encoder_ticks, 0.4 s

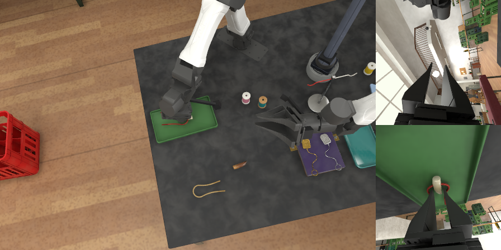R joints 4 16 110 33 105 42, 441 -287 19, 35 -24 -90, 64 76 5, 21. L joints 42 2 146 -71 89 57, 370 -32 222, 72 -66 22, 51 28 -81, 25. Camera 719 114 1128, -22 -31 -93, -62 78 -11
2099,2232,3304,2424,3246,2531,21,2528,2073,3713,1235,3066,2694,25

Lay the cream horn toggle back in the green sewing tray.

2099,2210,3285,2476,3246,2531,21,2528,2073,3713,1235,3066,2694,25
